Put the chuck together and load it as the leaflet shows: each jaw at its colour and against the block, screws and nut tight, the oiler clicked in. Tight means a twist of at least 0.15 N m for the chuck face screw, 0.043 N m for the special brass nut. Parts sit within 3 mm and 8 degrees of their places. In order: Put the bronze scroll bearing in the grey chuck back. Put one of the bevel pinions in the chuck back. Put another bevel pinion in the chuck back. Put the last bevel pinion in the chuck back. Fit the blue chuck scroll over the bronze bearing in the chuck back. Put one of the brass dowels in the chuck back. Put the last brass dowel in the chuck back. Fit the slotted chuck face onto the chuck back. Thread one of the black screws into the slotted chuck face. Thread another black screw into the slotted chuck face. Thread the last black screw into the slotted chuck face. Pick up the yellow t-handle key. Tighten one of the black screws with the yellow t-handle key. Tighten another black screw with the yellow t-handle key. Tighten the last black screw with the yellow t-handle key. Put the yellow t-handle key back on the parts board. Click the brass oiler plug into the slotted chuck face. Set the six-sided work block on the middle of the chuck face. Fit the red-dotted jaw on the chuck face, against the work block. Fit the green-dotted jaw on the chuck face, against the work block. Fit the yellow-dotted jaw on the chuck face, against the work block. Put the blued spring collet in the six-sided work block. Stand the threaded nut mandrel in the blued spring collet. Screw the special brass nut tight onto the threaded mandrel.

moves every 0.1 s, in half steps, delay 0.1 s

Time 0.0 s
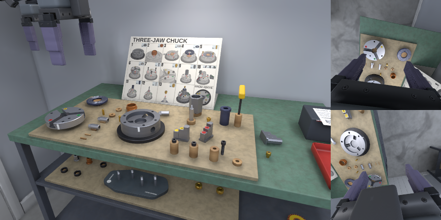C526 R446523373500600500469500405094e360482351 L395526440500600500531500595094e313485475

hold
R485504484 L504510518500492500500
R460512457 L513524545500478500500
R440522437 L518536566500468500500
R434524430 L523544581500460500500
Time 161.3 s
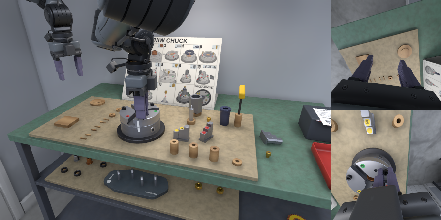C526 R478571393500600500457500410012e493491318 L405556451500600500569500573062e344460418

R499502498500616500500e499500496
R499502498500614500500e497500497
R499502498500610500500e499500498
R499502496500594500500e506500498
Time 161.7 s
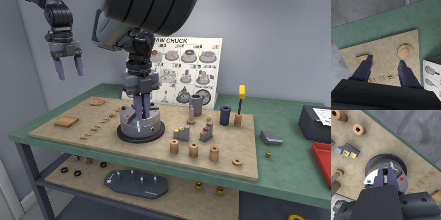C526 R478571394500600500406500465012e492491318 L405556451500600500569500573062e344460418

R497502497500572500500e497498499
R497502497500540500500
hold
hold
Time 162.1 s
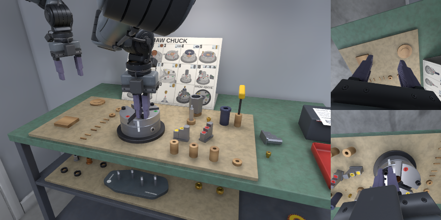C526 R478571394500600501402500518012e492491317 L405556451500600500569500573062e344460418

R497502497498500501510
R497502497498500501509
hold
hold
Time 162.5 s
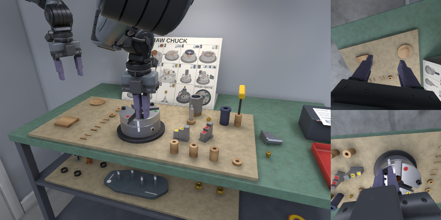C526 R478571394500600500402500519012e492491318 L405556451500600500569500573062e344460418

hold
hold
R500498500500492500500
R500498500500456500500
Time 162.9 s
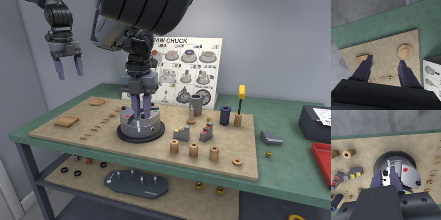C526 R478571393500600500402500519021e492491318 L405556451500600500569500573062e344460418

R501500502500418500500e566516500
R501500502500396500500
R500500500500388500500
R500500500501386502500e569508497
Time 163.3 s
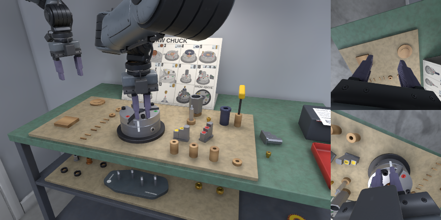C526 R478571393501600500410501456021e507494318 L405556451500600500569500573062e344460418

R500500500501386502500
R500500500500386500500
R498500501500386500500
R500500500499386503500
